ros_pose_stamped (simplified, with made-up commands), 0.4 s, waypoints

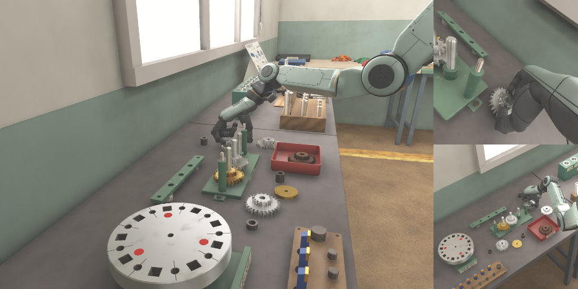R 697 -163 10, 0 8 -100, 95 31 2, 27, tips 22 24 129, 22 88 130, 8 52 90, -13 49 80. Base. Camera 417 767 395, 32 -87 -37, -94 -34 -1
pose: {position: {x: 0.6971, y: -0.1626, z: 0.0102}, orientation: {x: -0.587, y: -0.808, z: -0.034, w: 0.026}}
gripper: {position: 0.0265}
thumb: {thumb_x: 0.0218, thumb_y: 0.0243, thumb_z: 0.1289}
index: {index_x: 0.0221, index_y: 0.0876, index_z: 0.1304}
middle: {middle_x: 0.0078, middle_y: 0.0523, middle_z: 0.0895}
ring: {ring_x: -0.0135, ring_y: 0.0487, ring_z: 0.0797}
base: {forward: 0.0000, left: 0.0000, turn_left: 0.000}

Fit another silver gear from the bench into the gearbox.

pose: {position: {x: 0.6971, y: -0.1630, z: 0.0091}, orientation: {x: -0.587, y: -0.808, z: -0.034, w: 0.026}}
gripper: {position: 0.0217}
thumb: {thumb_x: 0.0221, thumb_y: 0.0292, thumb_z: 0.1278}
index: {index_x: 0.0226, index_y: 0.0829, index_z: 0.1294}
middle: {middle_x: 0.0078, middle_y: 0.0526, middle_z: 0.0892}
ring: {ring_x: -0.0135, ring_y: 0.0487, ring_z: 0.0798}
